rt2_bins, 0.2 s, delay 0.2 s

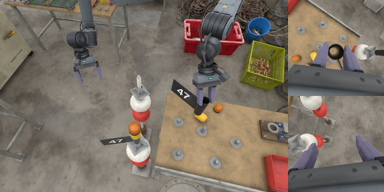R 410 -299 1110, 43 4 -90, 10 -100 0, 94. L 700 197 1218, 54 1 -84, 2 -100 0, 37. Base. Camera 977 -100 1808, -50 8 -86, 17 98 -1

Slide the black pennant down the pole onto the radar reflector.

0 128 128 128 128 128 128 0 128 128 128 128 128 128 181 113 88 139
